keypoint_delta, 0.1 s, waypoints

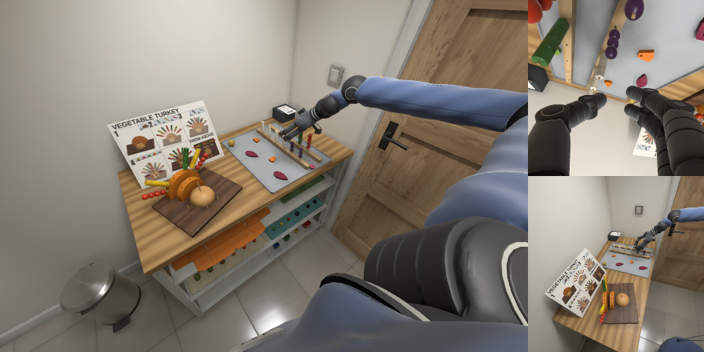R 110 500 831, -54 71 45, -54 11 -83, 28, tips 0 -26 176, 15 24 178, -15 24 178. Base. Camera 665, 0 69 72, 100 0 0

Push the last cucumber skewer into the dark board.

R545502528503501504495498499t500501500i500499500m500501500 B500500500
